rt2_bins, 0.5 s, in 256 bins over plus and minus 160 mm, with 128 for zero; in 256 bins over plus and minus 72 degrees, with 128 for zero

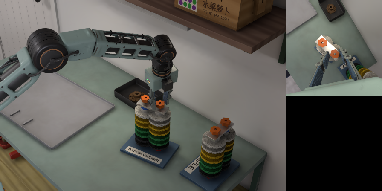R 689 -165 239, 22 22 -95, 94 -29 15, 41. Base. Camera -165 -939 1116, 57 57 -59, 71 -70 0

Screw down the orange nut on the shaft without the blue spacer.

0 127 128 128 124 125 164 198 128 128 128
